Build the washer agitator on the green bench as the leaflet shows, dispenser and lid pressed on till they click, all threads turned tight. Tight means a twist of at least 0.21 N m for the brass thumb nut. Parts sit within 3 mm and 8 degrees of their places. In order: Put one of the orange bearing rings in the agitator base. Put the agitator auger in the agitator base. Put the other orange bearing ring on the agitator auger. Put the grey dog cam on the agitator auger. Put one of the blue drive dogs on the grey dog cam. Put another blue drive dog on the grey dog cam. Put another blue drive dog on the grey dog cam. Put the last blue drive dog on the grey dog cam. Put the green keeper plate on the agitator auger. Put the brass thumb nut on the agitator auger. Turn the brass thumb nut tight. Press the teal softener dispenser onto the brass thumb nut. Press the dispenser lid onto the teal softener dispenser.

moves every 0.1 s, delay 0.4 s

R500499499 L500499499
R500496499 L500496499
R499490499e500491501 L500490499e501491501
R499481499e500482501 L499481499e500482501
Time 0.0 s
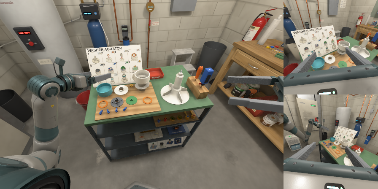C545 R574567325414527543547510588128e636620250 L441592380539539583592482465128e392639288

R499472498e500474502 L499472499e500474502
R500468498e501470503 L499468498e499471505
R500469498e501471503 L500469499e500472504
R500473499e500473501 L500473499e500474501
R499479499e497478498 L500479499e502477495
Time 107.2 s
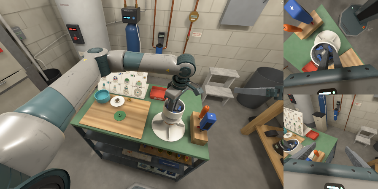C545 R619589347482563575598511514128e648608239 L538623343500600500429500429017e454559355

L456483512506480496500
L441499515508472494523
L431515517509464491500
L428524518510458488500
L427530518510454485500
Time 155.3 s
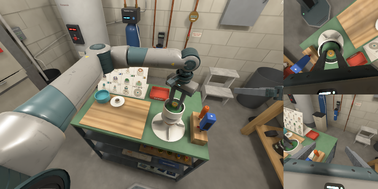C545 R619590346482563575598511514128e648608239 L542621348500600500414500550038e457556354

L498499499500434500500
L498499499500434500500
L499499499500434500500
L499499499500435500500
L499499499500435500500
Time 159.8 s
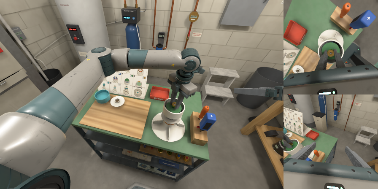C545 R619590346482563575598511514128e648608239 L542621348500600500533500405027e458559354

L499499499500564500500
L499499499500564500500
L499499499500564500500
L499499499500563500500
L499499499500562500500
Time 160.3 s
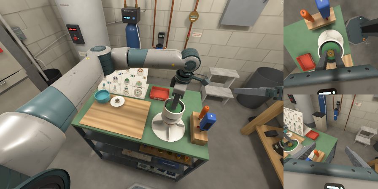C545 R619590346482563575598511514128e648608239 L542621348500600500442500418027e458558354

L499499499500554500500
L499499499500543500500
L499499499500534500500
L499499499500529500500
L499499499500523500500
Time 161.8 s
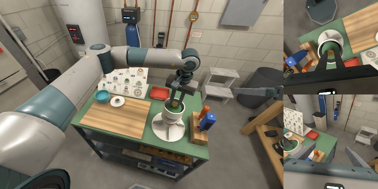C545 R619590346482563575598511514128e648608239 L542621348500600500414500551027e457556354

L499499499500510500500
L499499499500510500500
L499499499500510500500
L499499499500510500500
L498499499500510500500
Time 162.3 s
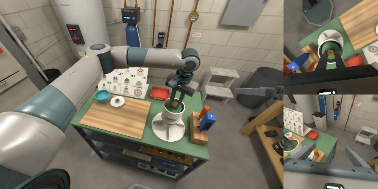C545 R619590346482563575598511514128e648608239 L542621348500600500422500562027e457556354

L499499499500500500500
hold
hold
hold
hold
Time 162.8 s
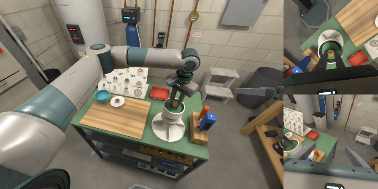C545 R619590346482563575598511514128e648608239 L542621348500600500430500571027e457556354

L499499499500511500500
L499499499500522500500
L499499499500522500500
hold
hold
hold
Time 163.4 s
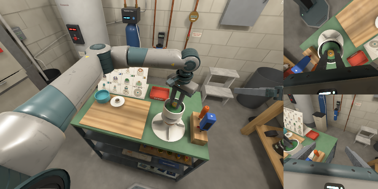C545 R619590346482563575598511514128e648608239 L542621348500600500432500573027e457556355

L499499499500502500500
hold
hold
L499499499500501500511
hold
hold
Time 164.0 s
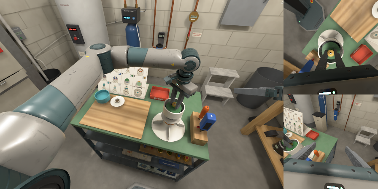C545 R619590347482563575598511514128e648608239 L542621348500600500443500582027e457556355

hold
hold
hold
L498496499
L498491499
L497482500500498500500
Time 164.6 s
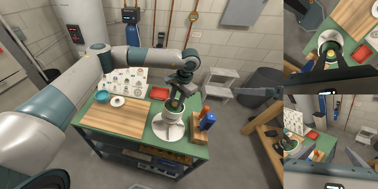C545 R619590346482563575598511514128e648608239 L542621348500600500444500583038e457556354

L492475502501494500500
L478474508503485500500
L460478515504475500500
L444486522506464499500
L435493526507455498540
L433499528509448497540
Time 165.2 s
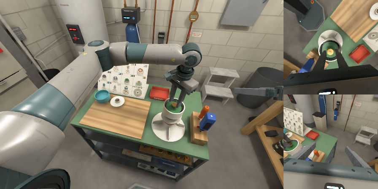C545 R619590346482563575598511514128e648608239 L540614349500600502438499579038e455551355

L433503528510444496540
L436506527510442494540
L438507525511441492532
L441508524511441490500
L442509523511442489500
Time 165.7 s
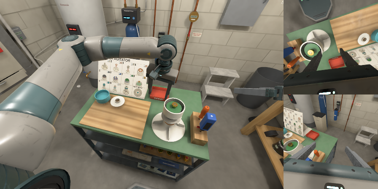C545 R620590346482563575598511515128e648608239 L514611360499599513403496523096e430549355

L444511523511442487500
L446512522512443486500
L447512522513443484500
L447513522513444482500
L447514522513445480500e455519476
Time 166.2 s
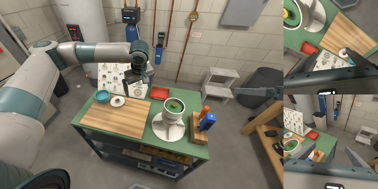C545 R620590346482563575598511515128e648608239 L489615371496596527421513440128e407554350

L448514522514446479500
L448516522514446477500
L447517522514447476500
L446520522515447474500
L444522522515448473500
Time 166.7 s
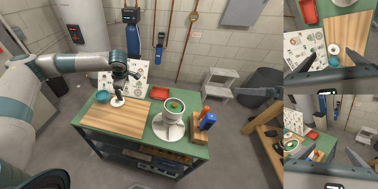C545 R620590347482563575598511515128e649608239 L466621381493591540498540408128e387562340

L443526523516449471500
L442529524516451470500e465518462
L444536523516454470500e469516464
L447540521515459471500
L458542517512467475500
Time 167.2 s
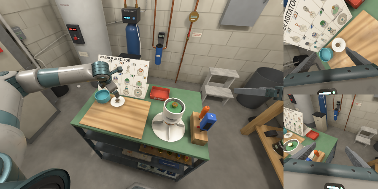C545 R620590347482563575598511515128e649608239 L443631391490584553576541450128e370573326

L469540512510475481500
L482533507507483487500
L492524503505489492500
L498513500
L500505499501498498500
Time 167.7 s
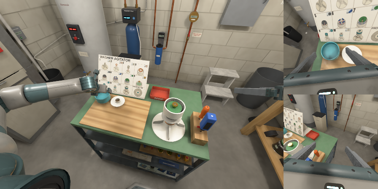C545 R620589347482563575598511515128e649608239 L423647400488577563599508509128e360579312

hold
hold
hold
hold
hold
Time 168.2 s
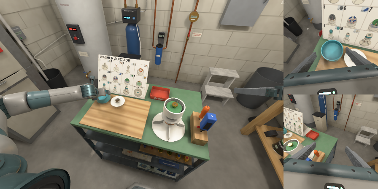C545 R620590347482563575598511514128e649608239 L420654401488575565598500519128e360583311

L501499499
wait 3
Re498498498 L501501502
L501504505
L501511509
L500518512500501500500
L499522514
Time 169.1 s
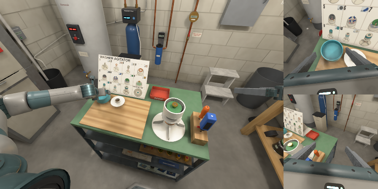C545 R620590347482563575598511514128e649607239 L421654401488575565598500519128e360583311

L498523513
L499521510
L499517507
L499511505
L499506503
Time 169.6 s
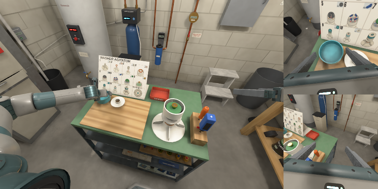C545 R620591347482563575598511514128e648608238 L421662406488575565598500518128e364588313

hold
hold
L500500499
L500499499500500500460
L500499499500500500460
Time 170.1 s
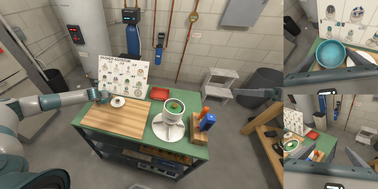C545 R620591347482563575598511514128e648608238 L420668409489575565598500518128e366591314

L499499499500500500460
L500499499500500500490
L499499499500500500490
L500499499500500500490
hold
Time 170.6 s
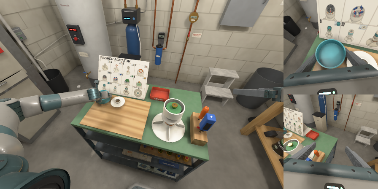C545 R620591347482563575598511514128e648608238 L420669409489575565598500518111e366591314

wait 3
L500495499
L500489499
L502477498500501501500
L506465496499503501500e495482504
L516453491497506501500
L527446486495509501500
L540444480494513501500
L551446475494515501500
L559450471493518501500
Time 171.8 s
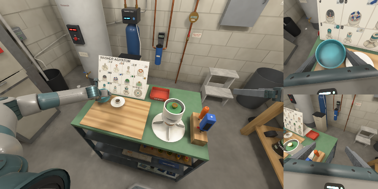C545 R620591347482563575598511514128e648608238 L422661409489576564599501516111e364585314

L564454468493520501500e516486522
L567459467493521500500e520486525
L569463466494522500500
L571467464494523499500
L573468463495525499500
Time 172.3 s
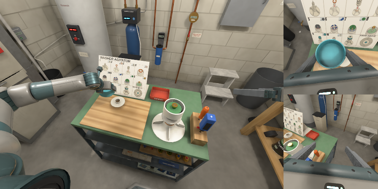C545 R620591347482563575598511514128e648608238 L441638400501581559600503495111e366578320

L573470463496525498500e533494528
L574472463497525497500e536494528
L574475463498525497500e539494528
L574477462499524496500
L574478462501523496500
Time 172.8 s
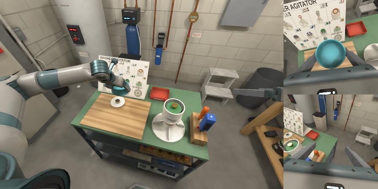C545 R620591347482563575598511514128e648608238 L471623385519585548592501461111e378574332

L574480462501522495500
L574481463502521495500e552501523
L574484462502520495500e555501521
L572488463503518495500e557503518
L568493465503515495500e557507514
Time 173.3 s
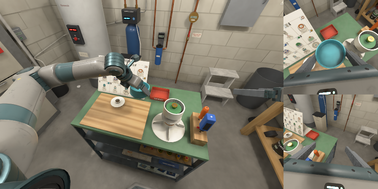C545 R620591347482563575598511514128e648608238 L503613369538585537573497431111e396573343

L558501469502512496500e549509510
L547508475502509496500
L529513484
L513516491
L502513497500501499500
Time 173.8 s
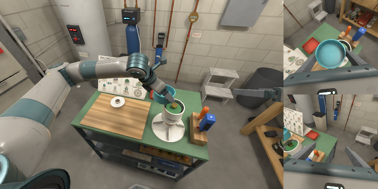C545 R620591347482563575598511514128e648609238 L535608354552581527551495414111e420575351

L499509498
hold
hold
hold
hold
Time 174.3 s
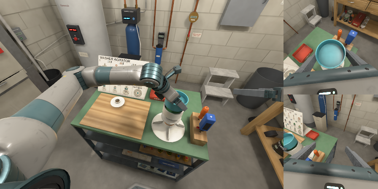C545 R620591347482563575598511514128e648608238 L545614349556579524546495411111e426580351

hold
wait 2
L498499499
L497499499
hold
hold
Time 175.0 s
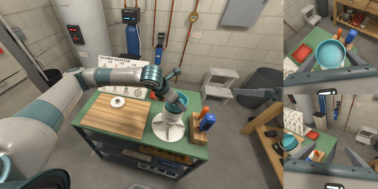C545 R620591347482563575598511514128e648608238 L545615349556579524545495411111e426580351

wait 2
L499500499
L499501499
L499502499
L499502499
L499502501
L500501503501500499500
